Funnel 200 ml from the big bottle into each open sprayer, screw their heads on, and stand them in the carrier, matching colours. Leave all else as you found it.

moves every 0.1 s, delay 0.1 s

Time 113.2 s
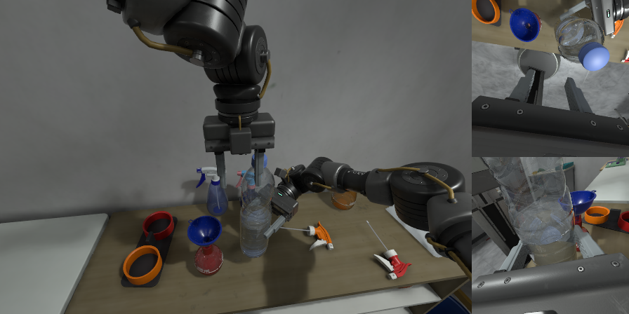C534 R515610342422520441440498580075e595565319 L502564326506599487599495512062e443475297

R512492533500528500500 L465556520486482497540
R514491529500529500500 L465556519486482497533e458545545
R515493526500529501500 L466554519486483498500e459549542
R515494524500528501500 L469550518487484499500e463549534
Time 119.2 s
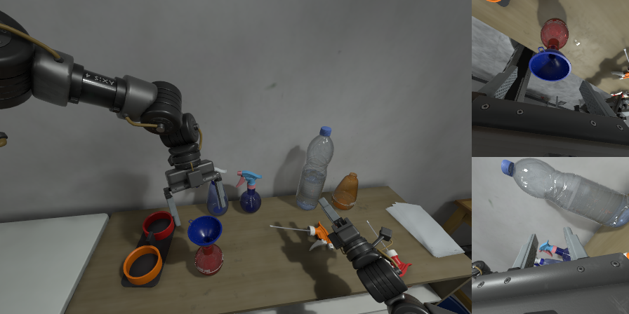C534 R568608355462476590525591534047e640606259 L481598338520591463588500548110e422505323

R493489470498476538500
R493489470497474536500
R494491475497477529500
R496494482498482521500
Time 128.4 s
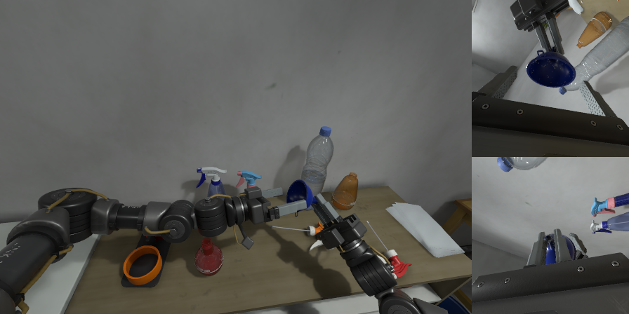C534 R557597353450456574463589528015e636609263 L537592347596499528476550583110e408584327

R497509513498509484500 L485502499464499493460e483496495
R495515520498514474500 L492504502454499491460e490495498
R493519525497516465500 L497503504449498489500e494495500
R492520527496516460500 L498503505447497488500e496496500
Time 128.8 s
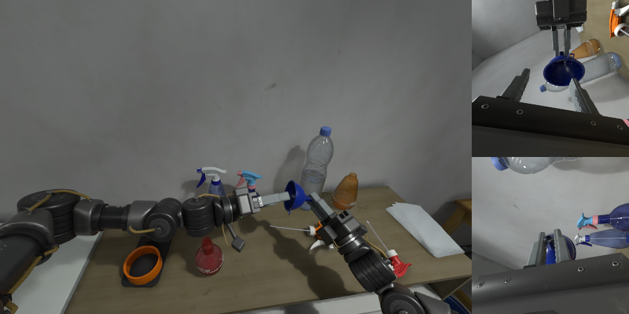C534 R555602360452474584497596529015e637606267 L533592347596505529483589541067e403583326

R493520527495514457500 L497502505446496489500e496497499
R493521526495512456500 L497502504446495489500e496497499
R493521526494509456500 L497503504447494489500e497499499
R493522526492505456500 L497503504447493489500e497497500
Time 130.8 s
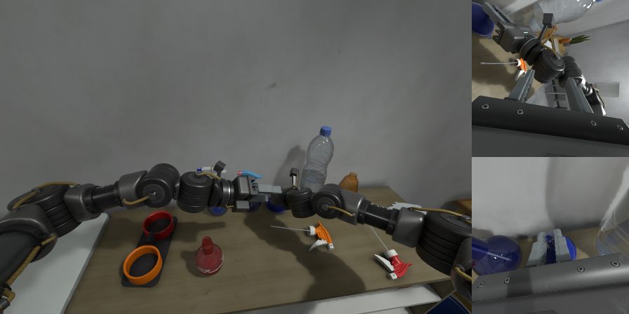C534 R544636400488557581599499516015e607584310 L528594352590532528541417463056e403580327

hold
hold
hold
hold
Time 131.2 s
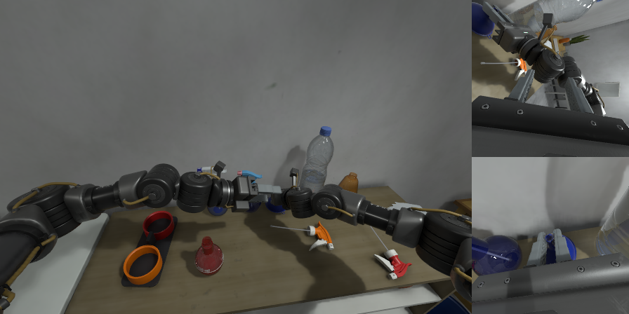C534 R544636400487557581599499516015e607584310 L528594352590532528541417463056e403580326

hold
hold
hold
R500505501499500500531
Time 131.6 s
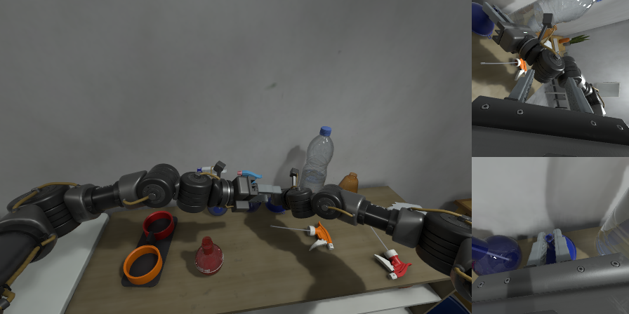C534 R544636400487557581599499516015e607584310 L528594352590532528541417463056e403580327

hold
hold
L500502502
hold
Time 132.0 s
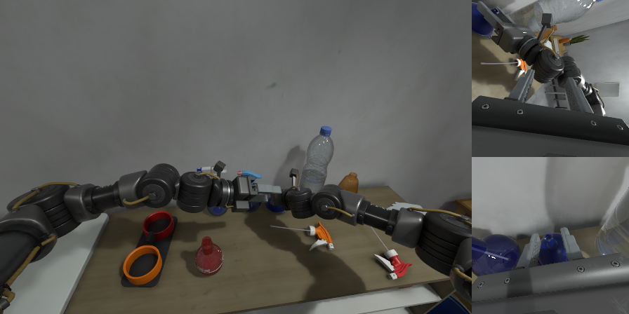C534 R544637399487558581599499516046e607584309 L528594352590532528541417463056e403580326

hold
R501500498
R502497493
R504491485
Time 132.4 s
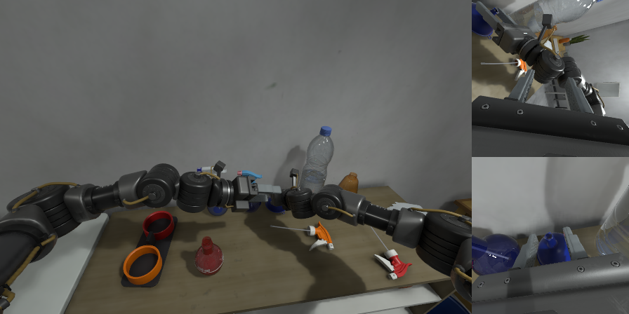C534 R544636397488558581599499516046e608584309 L528594352590532528541417463056e403580326

R505484475e522489492
R510480465500500500497
R517480458500500500497
R528485453
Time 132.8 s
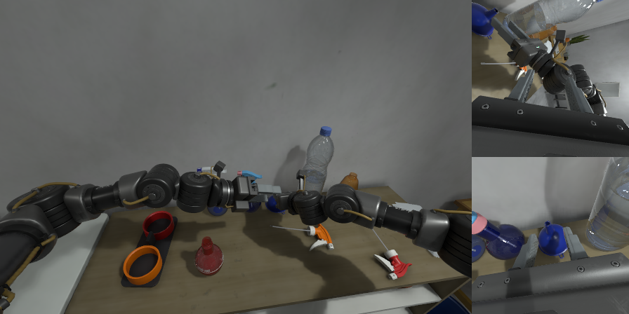C534 R548628385487557581599499516044e618580305 L528594352590532528541417463056e403580326

R537489451499500500500
R545494452496500499500
R550498455491499498500
R554503458485499497500e537469470
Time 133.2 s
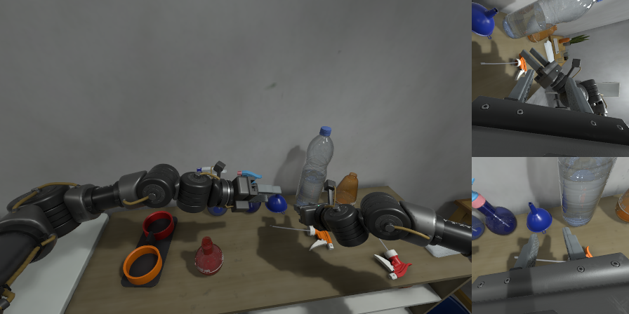C534 R567624364488563576599499517043e635576292 L528594352590532528541417463056e403580326

R558507460479499496500e532463473
R560509464476499495500e528464474
R565511467473499494500
R567513471473499494500
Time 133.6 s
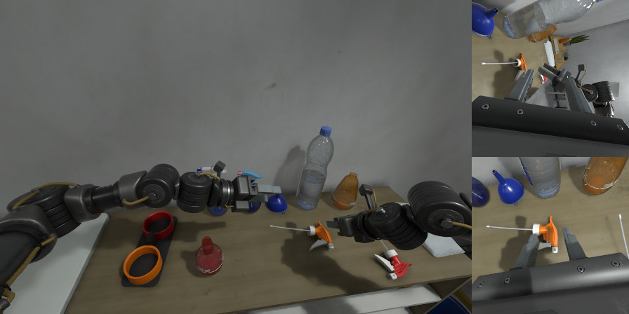C534 R591627349492584553598498519043e646563281 L528594352590532528541417463056e403580326

R570515474473499494500
R568517479474498495500e510482486
R566517486475498496500e503482497
R556515492480499497500e499481504 Le500499500
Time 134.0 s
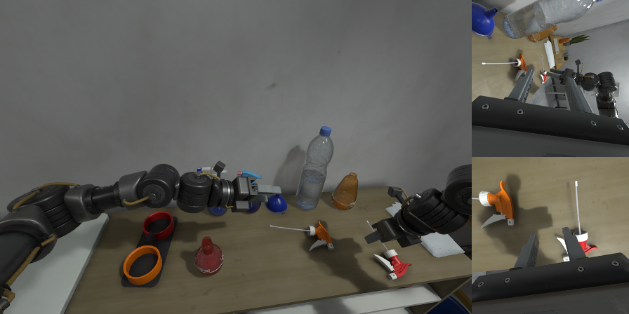C534 R617633341496598522597499522043e650557277 L528594352590532528541417463056e403580326

R539512497486500497500e497483507
R524508499492500498500e498488504
R511504501
hold
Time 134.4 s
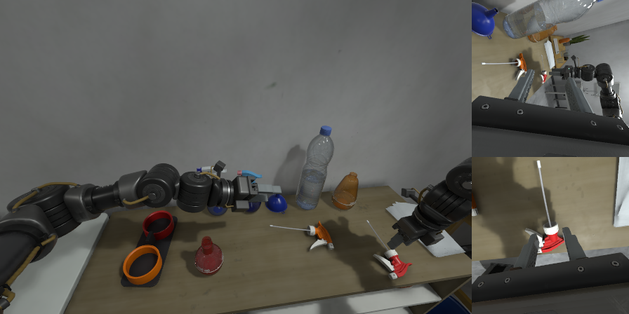C534 R626636340498599512597500523043e648553279 L528594352590532528541417463056e403580326

hold
hold
hold
hold
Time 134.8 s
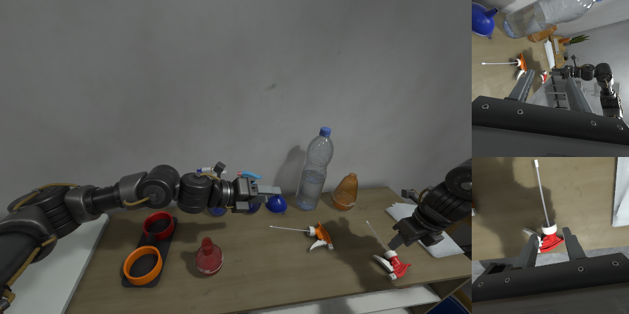C534 R626636340498599512597499522043e648553279 L528595352590532528541417463056e403580326

R500501502
hold
hold
hold
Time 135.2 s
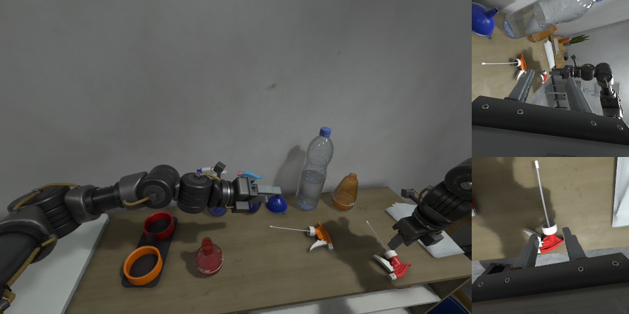C534 R626636341498599512597499522043e648553280 L528594352590532528541417463056e403580326

R499508501499500500500
R499515501
R498525501499501500500
R498531502
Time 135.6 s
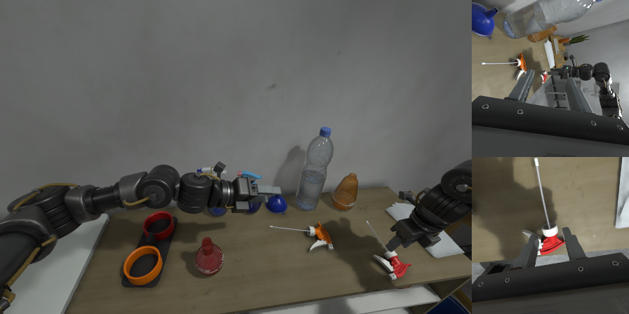C534 R625642341498599511598500522043e647555281 L528594352590532528541417463056e403580326

R498531503
R499526503
R500517502
R500510502
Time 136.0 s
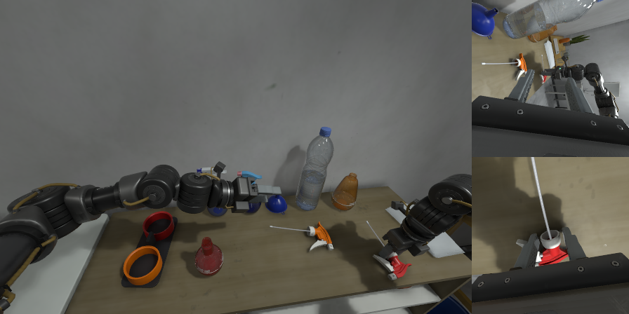C534 R625651341498599511598500522043e646560282 L528594352590532528541417463056e403580326

R500505502
R500503502500500500460
R500502501500500500460
R500501501500500500460
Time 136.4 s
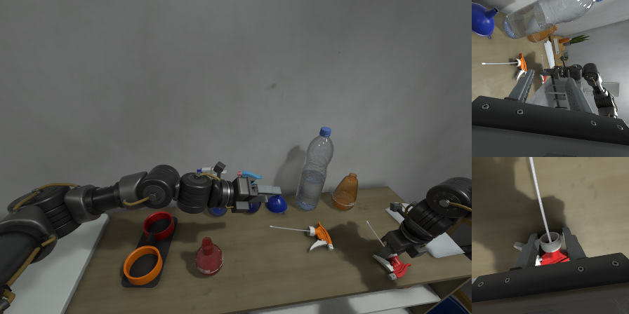C534 R625652341498599511598500522043e646561283 L528594352590532528541417463056e403580326

hold
R500501501
hold
R500502501500500500460
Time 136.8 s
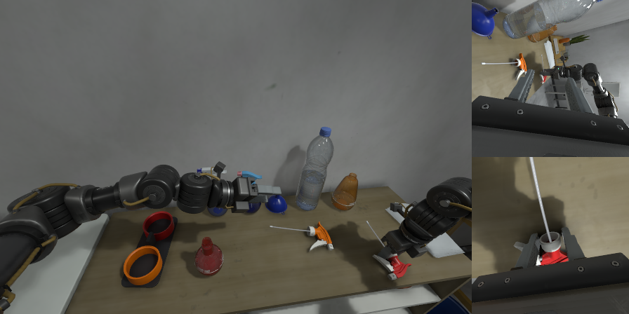C534 R625651341498599511598500522032e646561282 L528594352590532528541417463056e403580326

hold
R500501501
R500497501
R499492502
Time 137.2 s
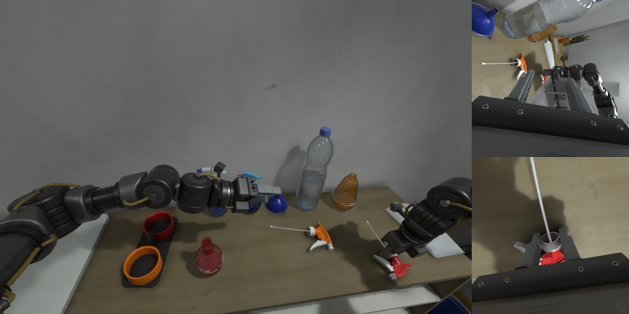C534 R625650341498599512598500522032e646561282 L528594352590532528541417463056e403580326

R497483502500501501500
R493476502500504502500
R480471505501511505500
R464470508501519508500
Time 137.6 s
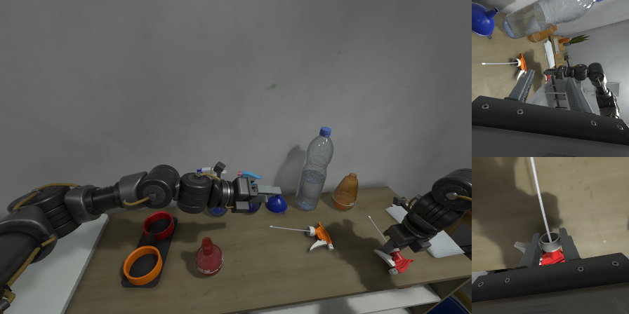C534 R621642342496599513599503515032e647557282 L528594352590532528541417463056e403580326

R448470512501527512500e497489506 Le499500500
R437470514501532515500
R430468516501535517500
R431469515500535518500
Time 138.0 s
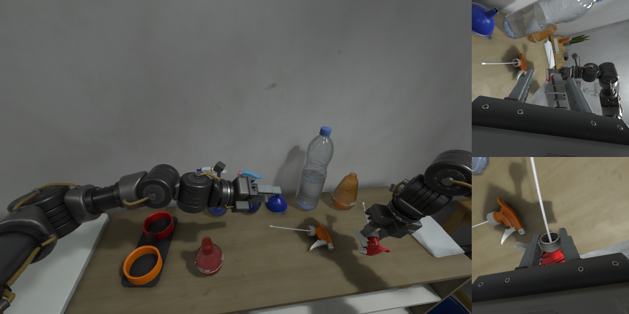C534 R594627348482596520592524469032e643554286 L528594352590532528541417463056e403580326

R431469515498536520500
R431469515496535521500
R429468516495535522500e482495520
R431469515494534521500e479494521
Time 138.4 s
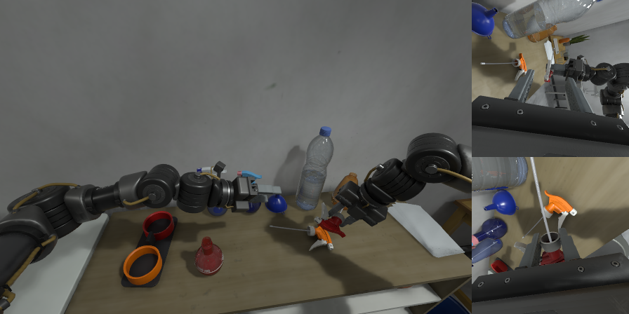C534 R567614353467590528558543430032e636553295 L528594352590532528541417463056e403580326

R433470514493532521500e477496521
R438471513493529521500e478498520
R453479511494522517500
R468486508495515512500
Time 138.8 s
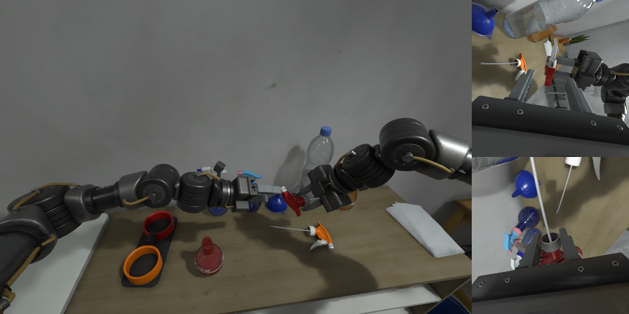C534 R545604358457583534518545413032e627553303 L528594352590532528541417463056e403580326

R484494505497508506500
hold
hold
hold
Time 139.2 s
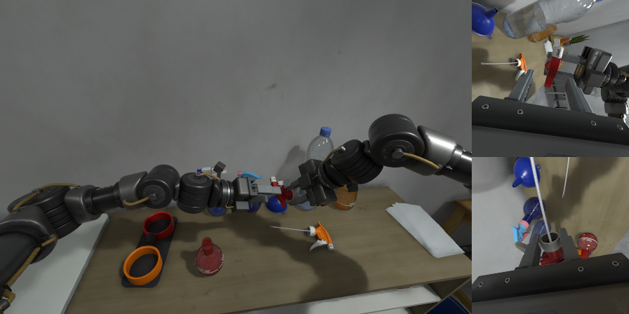C534 R542602358455582535513545411032e625553305 L528594352590532528541417463056e403581326

hold
hold
hold
R501502501
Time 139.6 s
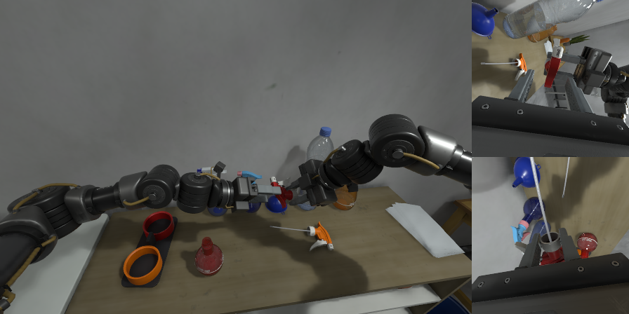C534 R542602358456582535513544411032e625553305 L528594352590532528541417463056e403581326

hold
hold
hold
L507503503499499500500
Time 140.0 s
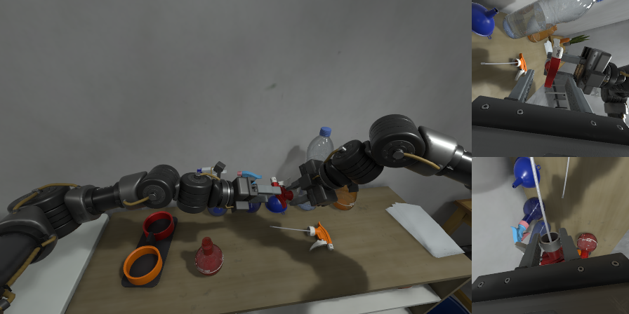C534 R542602358456582535513545411032e625553305 L528594352590532528541417463056e403581326

L514506505e511501505
L525509508e523504508
L532512511500500499500e529506508
L533511511
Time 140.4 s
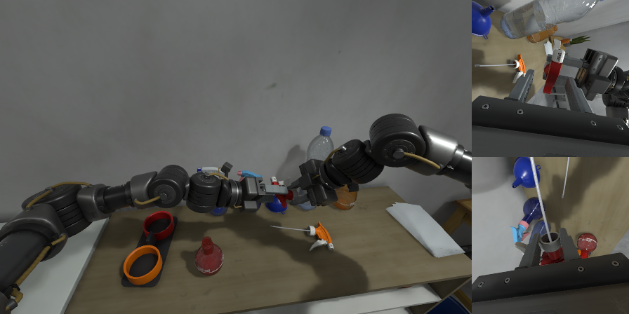C534 R542602358456582535513544411032e625552305 L537596355590532529541416464056e411582329

L527511510
L518508507500499500500
L509505504
L504503502
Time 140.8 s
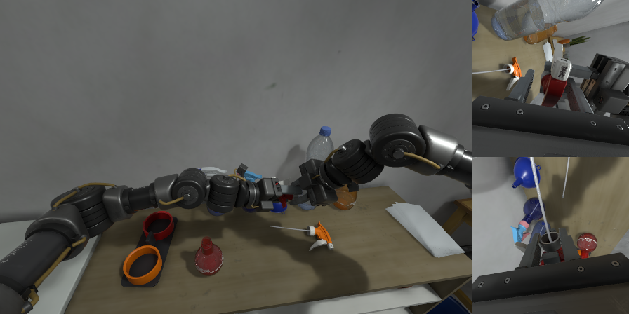C534 R542602358456582535513545411032e625553305 L545599357590532529541416464056e419584330

L501502502
hold
hold
L499501501500500500460
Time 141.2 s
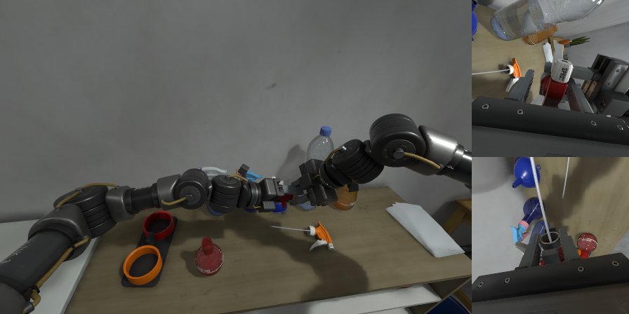C534 R542602358456582535513544411032e625553305 L545599357590531529541416464056e420584330

L500501501500500500460
L500502501500500500460
L500502501500500500460
L500502501500500500467
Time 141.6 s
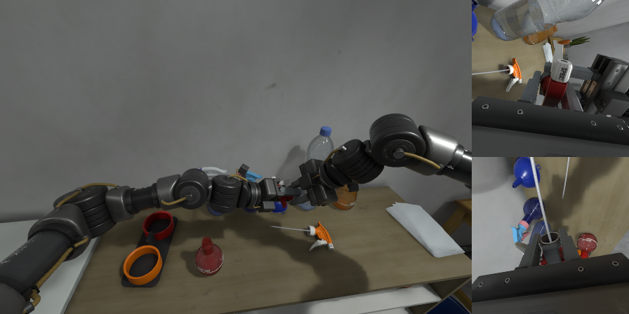C534 R542602358456582535513545411032e625553305 L545599357590531529541416464032e420584330

hold
hold
hold
R500502502500500500512
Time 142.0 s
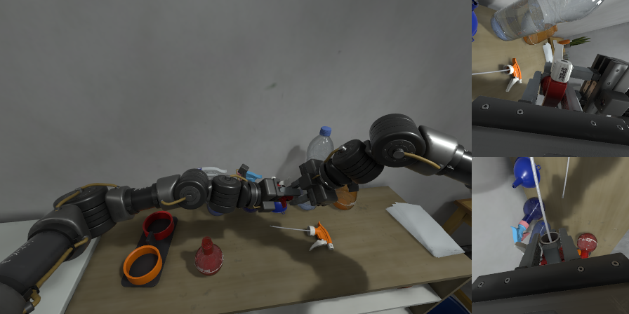C534 R542602358456582535513545411032e625553305 L545599357590531529541416464032e420584330

hold
hold
hold
R501498499
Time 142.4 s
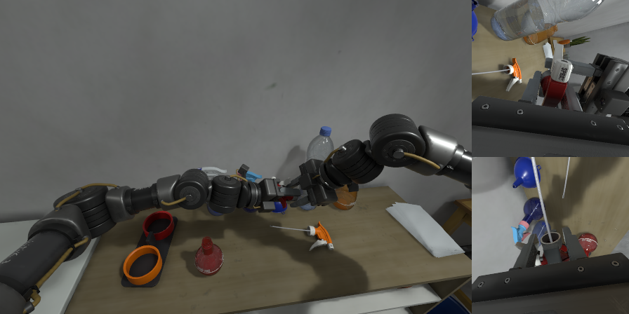C534 R542602358456582535513545411044e625553305 L545599357590531529541416464032e420584330

R504493497
R511485493501499500500
R519478489501498500500
R529479485504494499500 L497500500500501503500
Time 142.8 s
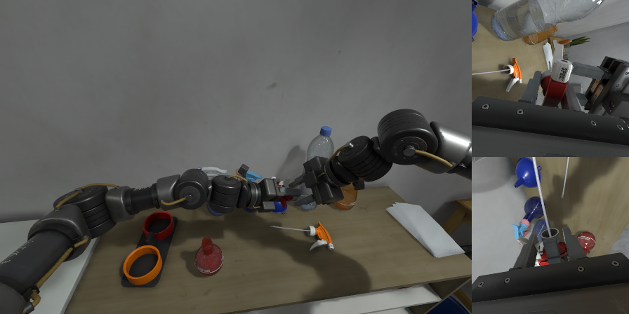C534 R548595354455582536514546412044e629550302 L545599357590532529541416464032e420584330

R539490482509487498500 L491498497500502507500
R543507479516478496500 L482495493501503515500
R541523478524469494500 L472492489503505524500
R529533480530463492540e539527443 L462489486503508531500e496421513
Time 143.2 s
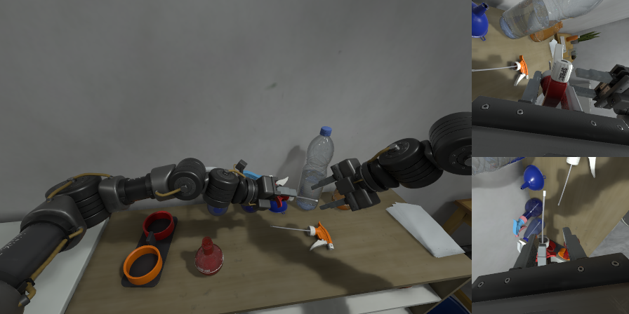C534 R562597347449577539539561430044e645554284 L539597354584547527554426460032e418572333

R511539482534461491540e528528451 L455488484502510534500e502414507
R489541484538461490540 L450487483501511536500e508415503
R470541487540463489540 L449487483500513536500e514421497
R455540489540465489538 L449484483499514536500e517425492
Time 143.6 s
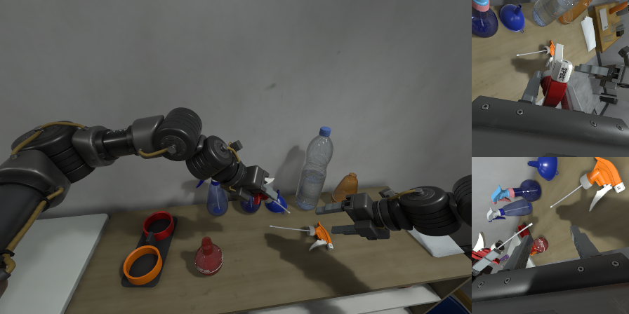C534 R558614340435562544571571504090e652566271 L518591346554583516575462447032e419541335

R443539489540468488500 L449484482497515536500e520421485
R436534489538472489500 L451482482495515534500e523417477
R430532487536476490500 L452482482494515533500e526419471
R428528486533480491500 L458484485494513527500e526435470
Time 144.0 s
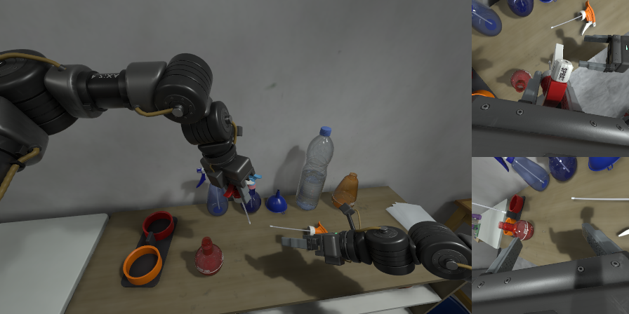C534 R536625335427551547569547555106e643584276 L501584340519598506575489434032e427511327

R425525486531482492500 L469488489495510520500e522451474
R426521486528484492500 L481494495496506512500e515469482
R428517486525487493500 L491499499498503506500
R438514487520491495500 L497501501
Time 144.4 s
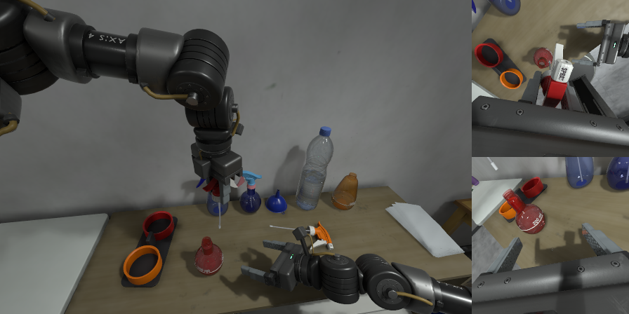C534 R508634329422541548557513581106e625605283 L492581337500600500569500428032e434499320

R454509490514494497500
R473505495508496498500
R488502498504498499500
hold
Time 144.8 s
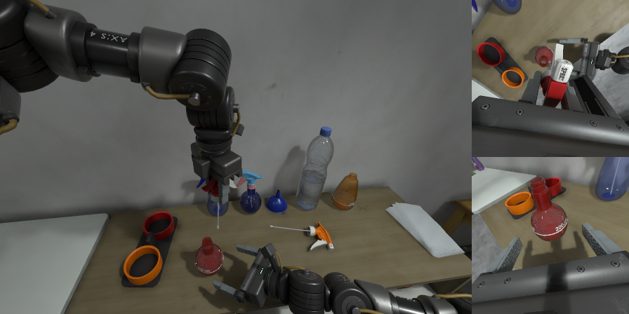C534 R496636326420537548551499586106e615614284 L492581337500600500569500427032e434498320

R500502501
hold
R498502502
R494503505
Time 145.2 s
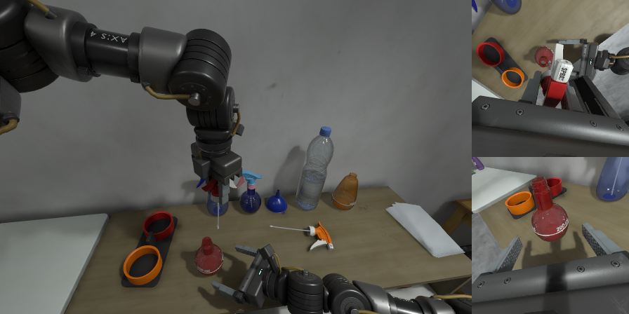C534 R495636326420537548552499586106e615614284 L492581337500600500569500427032e434498320

R487505509499500501500
R477509514
R470512518
R470513518
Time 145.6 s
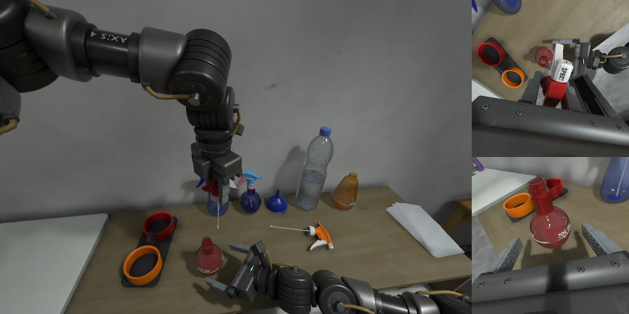C534 R487639331420536548551500586106e607616287 L492581336500600500569500427032e434498320

R475512516
R484509511
R491506506
R496503503
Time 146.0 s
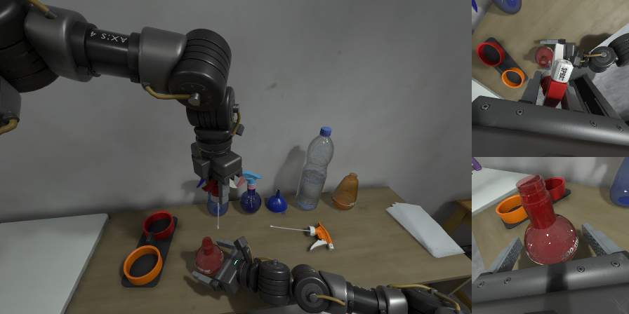C534 R480642336420536548552500586106e599618290 L492581336500600500569500427032e434498320

hold
hold
R500501501500500501465
hold
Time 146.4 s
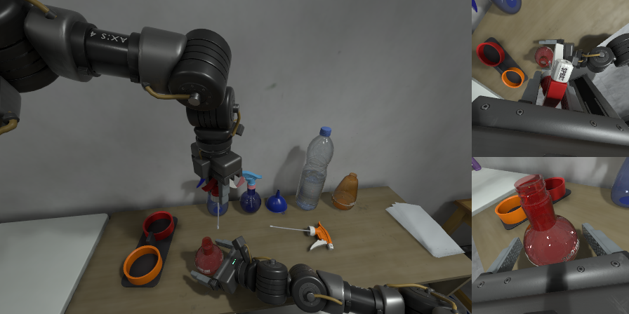C534 R479642336420536548552501586106e599618290 L492581336500600500569500427032e434498320

hold
hold
hold
R500502501
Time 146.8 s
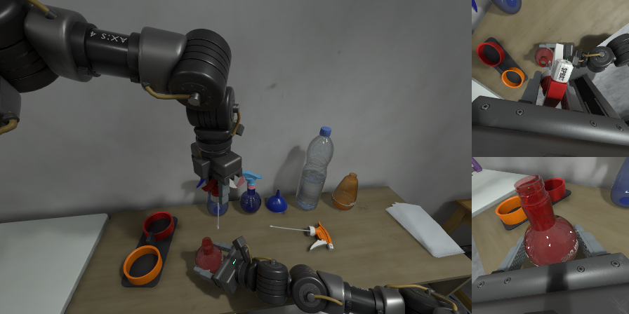C534 R479642336420536548552501586078e599619290 L492581336500600500569500427032e434498320

R500501501
R500498500
R502494497
R507488489e510496500
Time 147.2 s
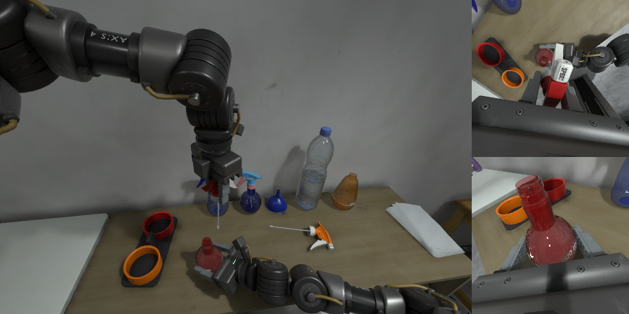C534 R480640334420536548552501586076e599618290 L492581336500600500569500427032e434498320

R513487484500500499500
R519489490500499499500
R521493502
R517498516500499500500
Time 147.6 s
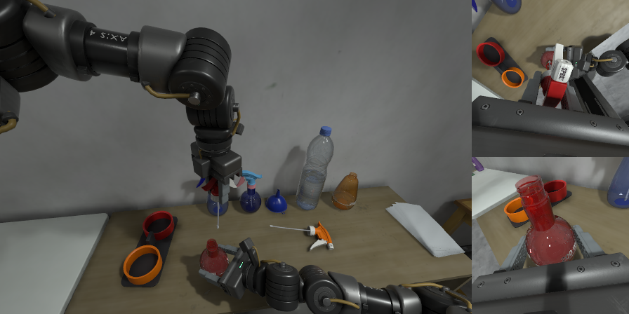C534 R486636331420536547551500586076e606614290 L492580337500600500569500427032e434498320

R509500521
R503500517
hold
R500501501501500500500
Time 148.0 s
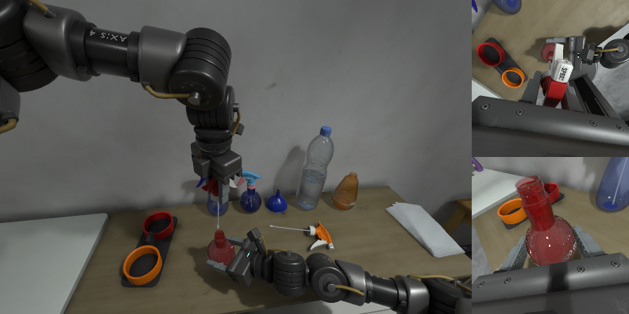C534 R489636337420537547551500586076e608611292 L492580336500600500569500427032e434498320

hold
R501501501
hold
L500503501
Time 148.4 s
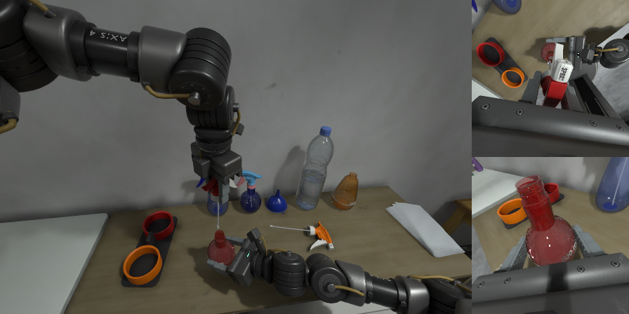C534 R489635337420536547551499586076e608612291 L492580336500600500569500427032e434498320

L501505499
L501508498501500499500
L501513498502500499500
L500519499502500498500
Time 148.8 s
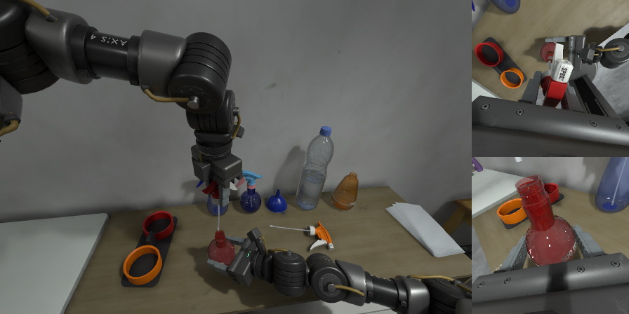C534 R489635337420536547551499586076e608612292 L492584335501600502569501427032e433500321

L500525499
L499533500
L498541500
L498546500e503523513
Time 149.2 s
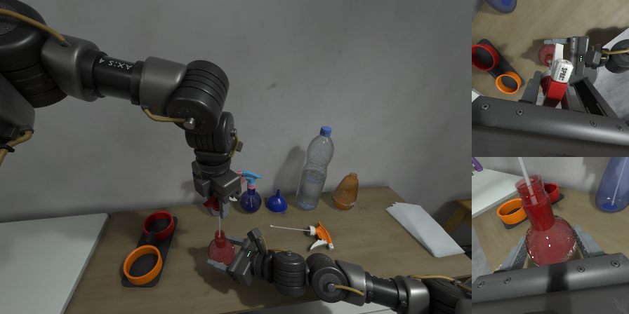C534 R489635337420536547551499586076e608612292 L492595335502600502569501427032e433508326

L499545500
L500537500
L500525501
L500513501
